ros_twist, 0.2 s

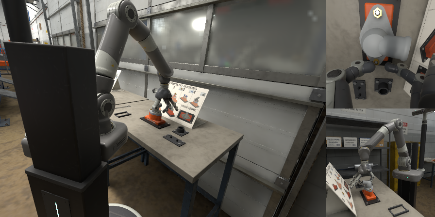R 498 -167 87, -1 0 -100, 86 -51 -1, 19, tips 0 -24 158, 30 120 161, 0 19 160, -30 124 157. Base. Camera -425 -399 435, 92 22 -31, 26 -96 8

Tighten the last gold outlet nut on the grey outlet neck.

twist: {linear: {x: 0.006, y: 0.062, z: 0.000}, angular: {x: 0.00, y: 0.00, z: 0.00}}
gripper: {position: 0.018}
thumb: {thumb_x: 0.000, thumb_y: 0.005, thumb_z: 0.001}
index: {index_x: 0.000, index_y: 0.000, index_z: 0.000}
middle: {middle_x: 0.000, middle_y: 0.000, middle_z: 0.000}
ring: {ring_x: 0.000, ring_y: 0.000, ring_z: 0.000}
cmd_vel: {linear: {x: -0.001, y: 0.000}, angular: {z: 0.00}}
